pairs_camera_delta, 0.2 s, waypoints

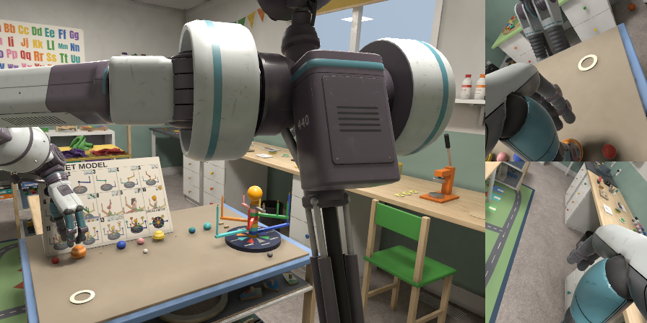R 272 -120 1587, -4 98 20, -29 -20 93, 119, tips 21 -14 152, 30 130 154, 6 130 155. L -522 229 1042, 0 98 22, -84 -12 54, 29, tips 21 -33 154, 34 -82 155, 9 -83 154. Camera 536, 3 -98 -20

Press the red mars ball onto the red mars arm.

R: position x=+0 y=-1 z=+0 thumb thumb_x=+0 thumb_y=+0 thumb_z=+0 index index_x=+0 index_y=+0 index_z=+0 middle middle_x=+0 middle_y=+0 middle_z=+0 | L: position x=-34 y=+14 z=-8 rotation rx=-0.8 ry=-4.7 rz=+0.2 grip=+1 thumb thumb_x=+0 thumb_y=+0 thumb_z=+0 index index_x=+0 index_y=+0 index_z=+0 middle middle_x=+0 middle_y=-1 middle_z=+0
